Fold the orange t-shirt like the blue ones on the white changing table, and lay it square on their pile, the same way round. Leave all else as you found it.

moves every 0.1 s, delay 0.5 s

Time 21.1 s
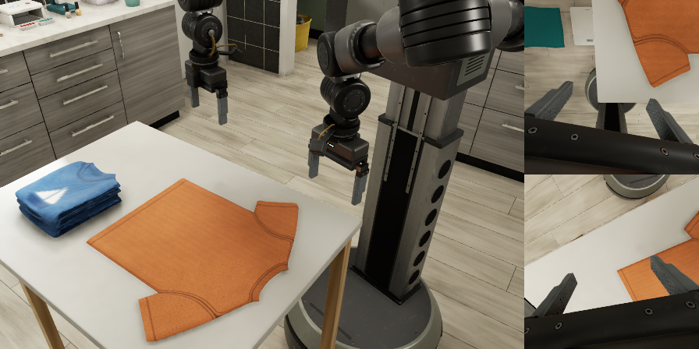C535 R470635505500600500564500423110e445554558 L540644439500600500436500577110e559543390

hold
R494499498
R484498494499500501500e501490501
R473497490498500502500e502482501
R466496488498500503500e502477501
R462495486498500503500e503476498
R457494484498500503500e504475494
R454494483497500503500e503482494
R451493482497500503500e502490492
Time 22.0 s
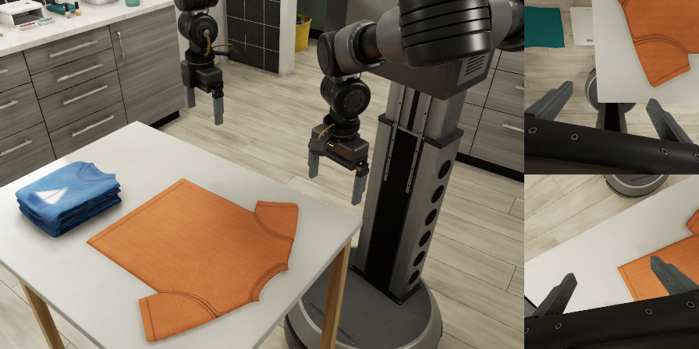C535 R466635504500600499564500423110e445553558 L540644439500600500436500577110e559543390

R451494482497500504500e501496491
R450494482497500504500e501498488
R451494483497500504500
R452493483497501504500
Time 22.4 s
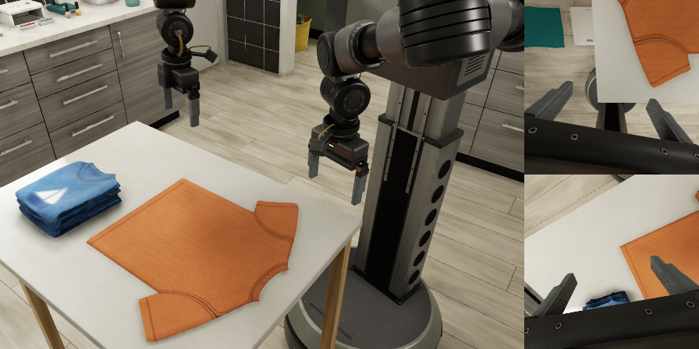C535 R451633499496600497564500423110e446544557 L540644439500600500436500577110e559543390

R456495484498501503500
R459495484498500503500
R464496486498500503500
R469496488498500503500
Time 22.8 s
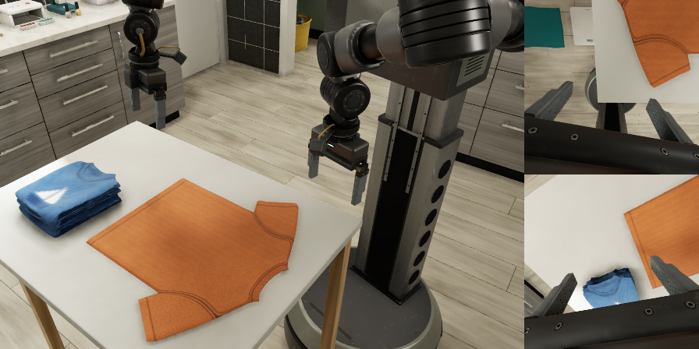C535 R432631492493599493564499424110e447542554 L540644439500600500436500577110e559543390

R479498492
hold
R498500499
hold
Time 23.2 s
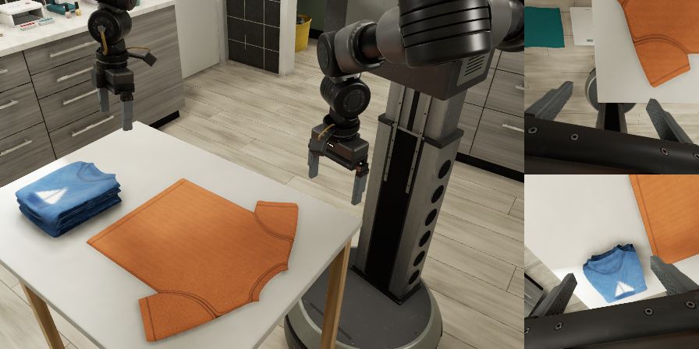C535 R415628486489599490564500423110e447542547 L540644439500600500436500577110e559543390

hold
R510501500500497500500 L503500498500489500500
R520502500500493500500 L506500496500477500500
R528503500501490499500 L509499494500467500500
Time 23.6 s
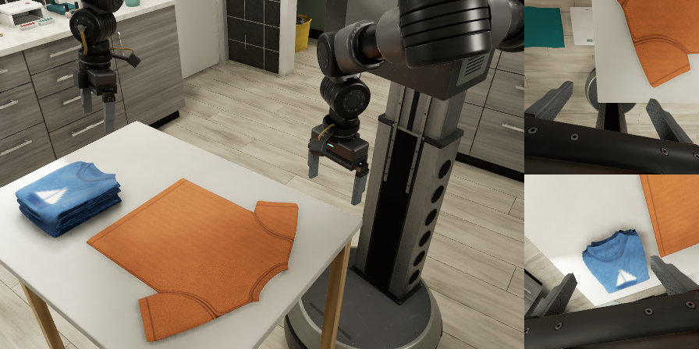C535 R408628483487599489564500423110e448543541 L540644439500600500436500577110e559543390

R531503500501488499500 L510499494500463500500
R533505500501488499500 L510499493500461500500
R535505500501487499500 L510500492500459500500e508498494
R537505499501486498500 L510500492500456500500
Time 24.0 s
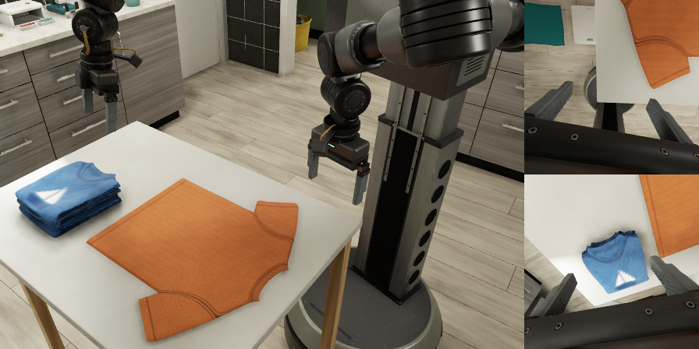C535 R410628483487599489566500425110e448543542 L541644438500600500430500571110e559543390

R539505500502485498500 L511499492500453500500
R541506500502485499500 L513499492500452500500
R543506500502484499500 L513499490500450500500
R543505500502484499500e501498497 L513500490500449500500e512497492
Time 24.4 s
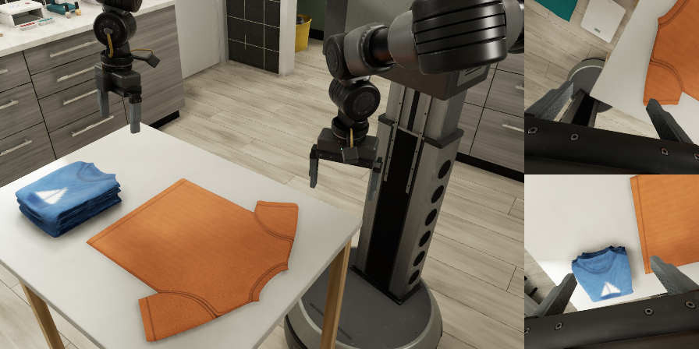C535 R422630483490599488577500436110e447543546 L545644436500600500405500530110e562544387

R545506500502484498500e501497495 L513500490500447500500
R545506500502483499500 L513499491500446500500
R545506500502483499500 L514499491500446500500
R546506500502483499500 L513499490500445500500
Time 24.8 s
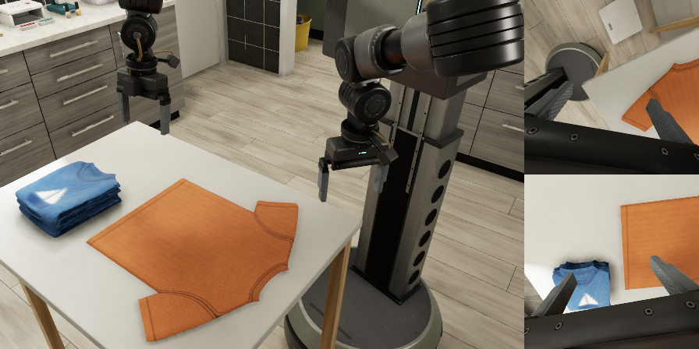C535 R437632483493599489588501452110e447543548 L549643433500600500405500469110e566543384

R546506500502483499500 L513499490500445500500e513497493
R546506500502483499500 L513499490500445500500e513495494
R545506500502483499500 L514500490500446500500e513495495
R545506501502483499500 L514500491500446500500
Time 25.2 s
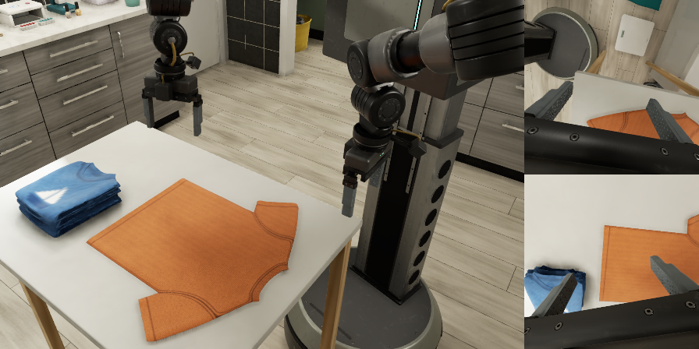C535 R453634483497599490596501472110e447542546 L554643429500600500447500415110e571542381

R545506501502483500500 L513499490500446500500
R544506500502484500500e510498468 L513499491500448500500
R543506500502484500500e512499465 L513499491500449499500
R541505500502485500500 L513500491500450499500
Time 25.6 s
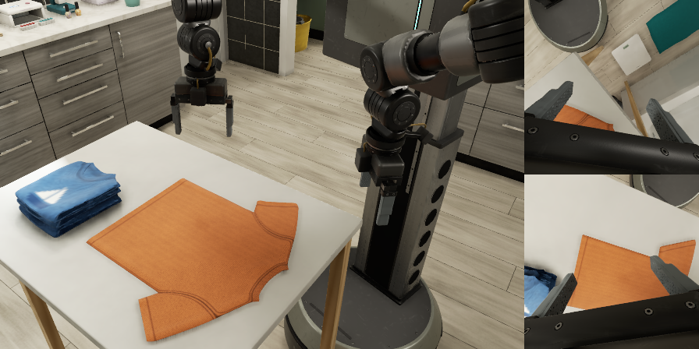C535 R471636483499600492600500494110e448543540 L559643425500600500517500401110e576541377

R539505501502485500500 L511500491500451500500
R538506501502486500500 L511500492500454500500e514497495
R536505501502486500500 L511499493500457500500e513495496
R534504500502487501500 L510499493500459500500e512495497
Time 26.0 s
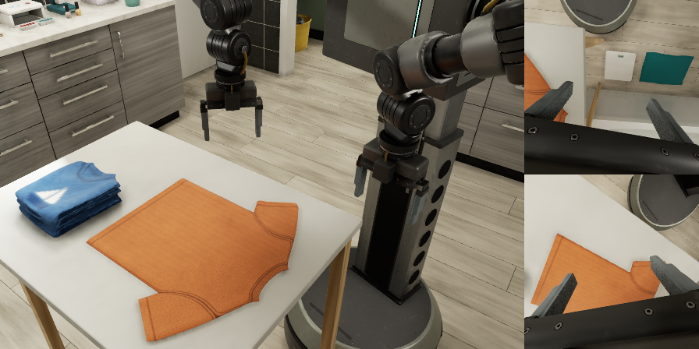C535 R488639483501600495599500516110e451543529 L564643422499600500576500435110e582540375

R532504500501488501500 L510499493500461500500e512496497
R529504500501489500500 L508500494500464500500e508490499
R525504501501490500500 L508500495500469500500e502482504
R516502501 L504499496500480500500e498484506
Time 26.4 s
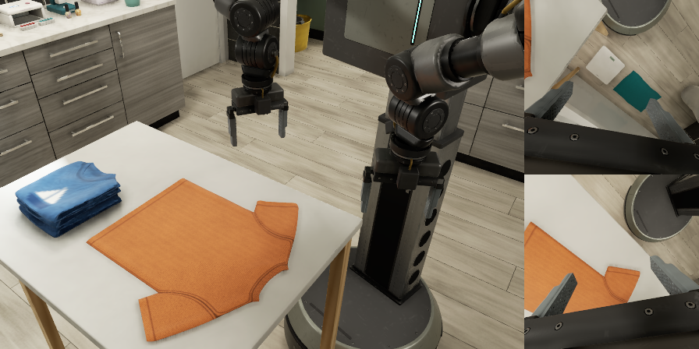C535 R503641483501600498594500535110e456544516 L568643418500600500600500493110e587540372

hold
hold
hold
hold
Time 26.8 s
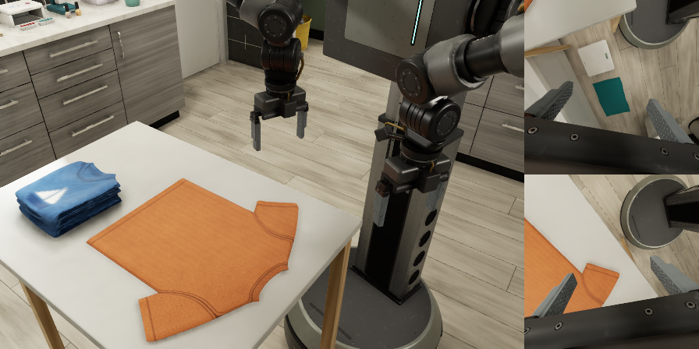C535 R515642483500600499587500549110e463545504 L572643416500600500591500542110e592537371

B500500497
R500500500 B500500489
B500500477
L499500501 B500500464
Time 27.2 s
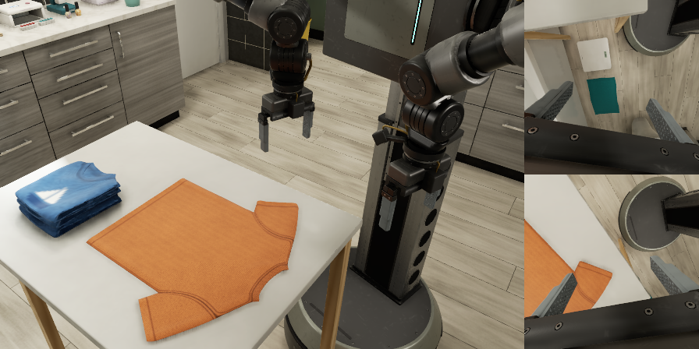C535 R517643483500600500585500552110e466546500 L572643415500600500585500553110e591533372

B500500453
R499500502 B500500442
L499500501 B500500434
B500500427
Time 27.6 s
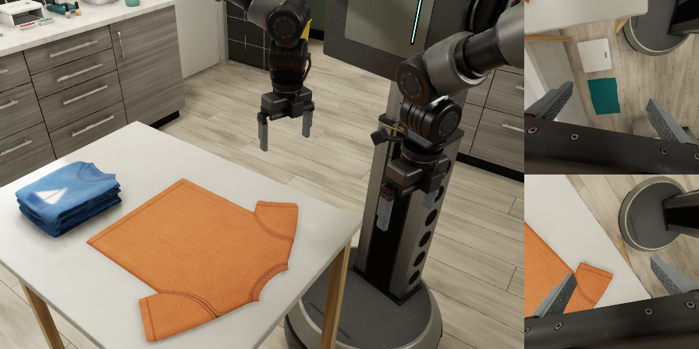C535 R517643484500600500586500551110e466546501 L571643415500600500586500551110e590533372

B500500423
R500500501 L500499501 B500500421
B500500420
B500500420
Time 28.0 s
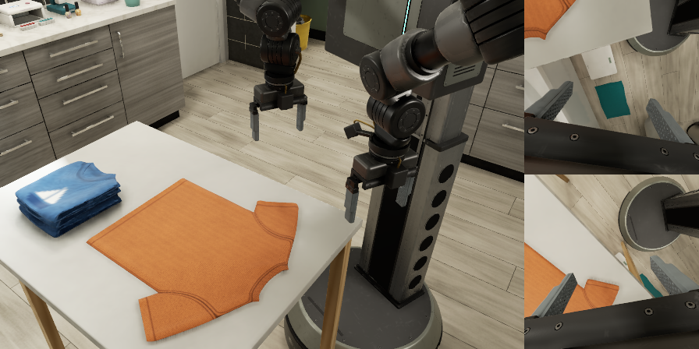C535 R512643496500600500593500538110e465546518 L556643420500600500592500538110e571533374

B500500423
B500500429
B500500437
B500500446
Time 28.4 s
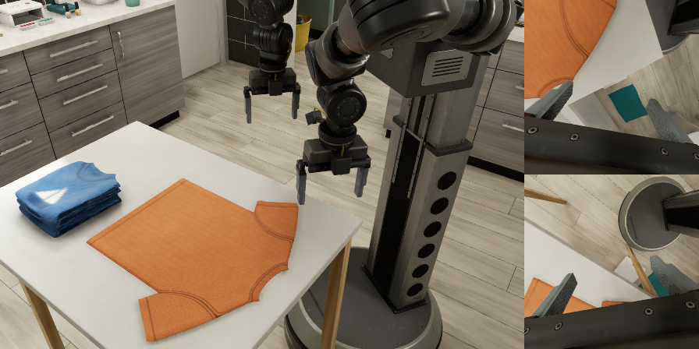C535 R509643515500600500599500516110e467546546 L534643432500600500599500517110e540533383

B500500456
B500500468
L501500499 B500500480
R500500499 B500500492
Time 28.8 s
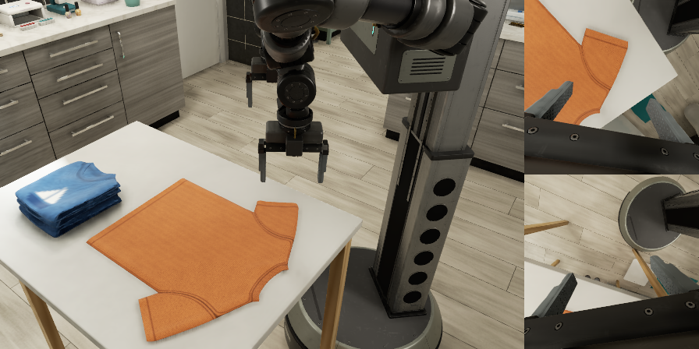C535 R511643534500600500600500495110e477546574 L517643447500600500600500495110e511533399

R500500498 L501500498 B500500498
B500500498
B500500497
B500500495
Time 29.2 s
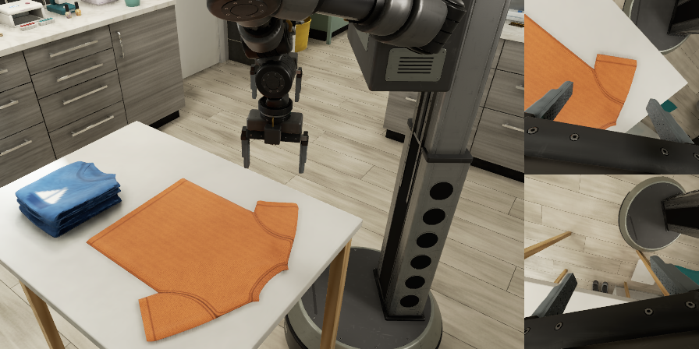C535 R513643544500600500598500483110e485546590 L509642457500600500599500483110e496533411

L500500501 B500500493
B500500491
B500500490
B500500489
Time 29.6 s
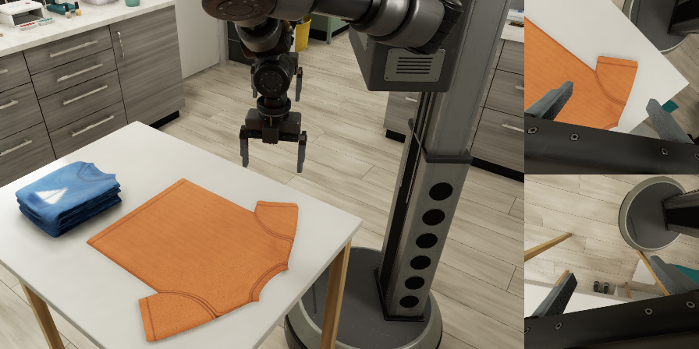C535 R514643544500600500598500482110e487546591 L509643457500600500598500482110e494533412

B500500487
B500500486
B500500485
B500500485
